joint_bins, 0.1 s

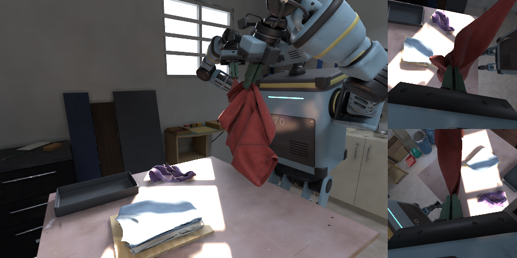R joints 142 45 -78 115 121 -81 24, 339 -100 1361, 31 44 -84, 83 -56 1, 3. L joints 117 24 -64 57 113 -109 -52, 529 143 1328, -9 -49 -87, -98 18 1, 4. Torso joints 499. Base. Camera 976 533 1330, -54 -81 -22, -83 56 -2

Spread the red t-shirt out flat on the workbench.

126 133 122 138 125 135 128 12 122 133 126 141 126 132 132 0 128 128 128 128
